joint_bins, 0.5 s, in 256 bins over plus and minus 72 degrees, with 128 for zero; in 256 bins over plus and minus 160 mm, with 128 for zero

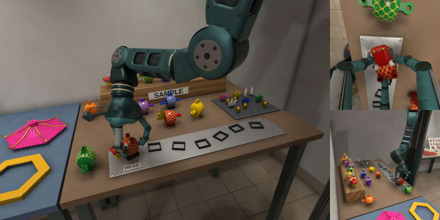R joints -8 6 81 36 -104 67, 373 104 831, 2 -1 -100, 57 -82 1, 60, tips 0 -38 152, 34 20 153, -33 19 152. Torso joints 812. Base. Camera -40 331 1187, 65 -60 -47, -70 -72 -5

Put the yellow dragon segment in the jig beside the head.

128 127 135 129 123 132 113 128 128 129 128 128 128 128 128 128 128 128 128 128
